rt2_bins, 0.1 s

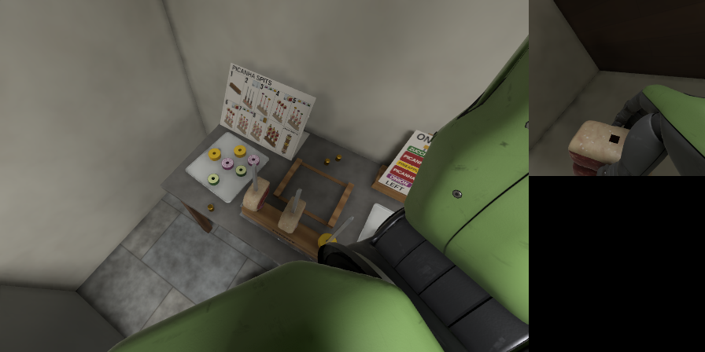R 256 -223 1300, 89 -8 -45, 45 2 89, 48, tips 16 11 124, 21 74 126, 3 74 126, -12 74 121. Base. Camera 111 -28 909, 46 -20 -87, -40 -92 0

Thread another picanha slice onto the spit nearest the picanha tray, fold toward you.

0 128 128 128 128 128 128 169 128 128 128 128 128 128 128 128 128 128 128 128 128 128 134
